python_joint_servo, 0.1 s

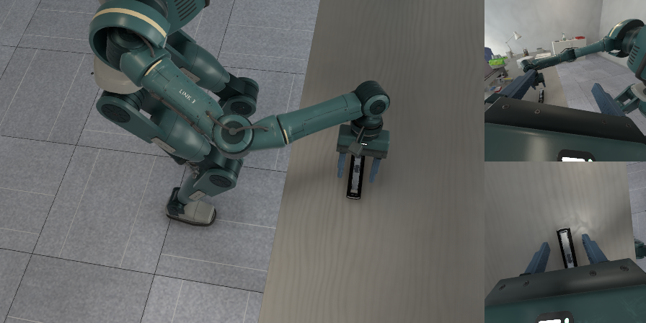R joints 69 31 -66 64 -129 106 114, 570 -324 65, -6 -36 -93, -100 -1 6, 63. L joints 48 32 -22 96 127 -80 112, 441 82 332, -21 -98 -7, -93 22 -31, 110. Torso joints 312. Camera 568 -1013 1270, -19 48 -85, 97 20 -10
right.servo_j([1.208, 0.549, -1.146, 1.122, -2.253, 1.854, 1.994])
right.gripper.move(0.063)
left.servo_j([0.842, 0.559, -0.388, 1.675, 2.221, -1.395, 1.948])
left.gripper.move(0.110)
torso.move(0.312)

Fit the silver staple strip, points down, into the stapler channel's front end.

right.servo_j([1.287, 0.553, -1.205, 1.171, -2.198, 1.902, 2.061])
right.gripper.move(0.090)
left.servo_j([0.841, 0.559, -0.387, 1.675, 2.221, -1.395, 1.947])
